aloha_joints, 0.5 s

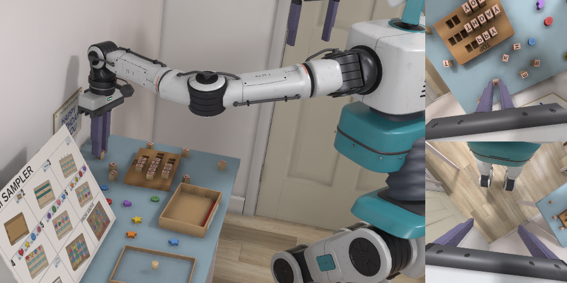R joints 123 9 -89 88 -57 97 -99, 372 20 295, 0 0 -100, 0 100 0, 128. L joints 60 68 -52 54 75 -91 8, 450 631 26, 0 0 -100, -43 90 0, 16. Torso joints 208. Base. Camera -838 1317 817, 69 -57 -45, -58 -80 12
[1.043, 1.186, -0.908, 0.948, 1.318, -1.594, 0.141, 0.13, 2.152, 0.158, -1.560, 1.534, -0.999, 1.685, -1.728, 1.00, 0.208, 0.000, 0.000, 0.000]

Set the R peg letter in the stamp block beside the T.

[1.069, 1.197, -0.899, 0.968, 1.311, -1.633, 0.144, 0.00, 2.152, 0.159, -1.560, 1.535, -0.999, 1.685, -1.728, 1.00, 0.208, 0.000, 0.000, 0.000]
